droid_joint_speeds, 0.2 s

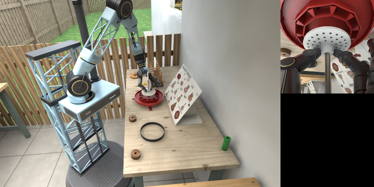R joints -63 36 27 122 -55 56 72, 230 482 110, 46 -22 -86, 50 87 4, 25, tips 0 -25 175, 30 98 175, 0 23 177, -30 98 175. Torso joints 508. Base. Camera 925 -468 829, -53 65 -54, 79 61 -6

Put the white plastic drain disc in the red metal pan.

[-0.11, 0.28, -0.14, -0.02, -0.23, -0.14, 0.27, 0.94, 0.000, 0.000, 0.000, 0.000, 0.000, 0.000, 0.000, 0.000, 0.000, 0.000, 0.000, 0.000, 0.001, 0.000, 0.000, 0.00]
